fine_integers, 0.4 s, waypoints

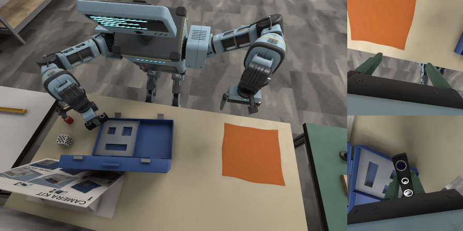R 541 -191 111, 1 0 -100, -69 -73 -1, 29. L 420 456 207, 0 0 -100, 0 -100 0, 110. Base. Camera 838 285 823, -48 -12 -87, -19 98 -3
54099,-19146,11069,-29151,11559,-49,2934,42001,45630,20738,-31414,-15,1,11000,0,0,0

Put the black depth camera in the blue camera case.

60684,-11848,11376,-26018,17561,-87,19,41987,45645,20737,-31426,-15,-4,11000,-1,0,0
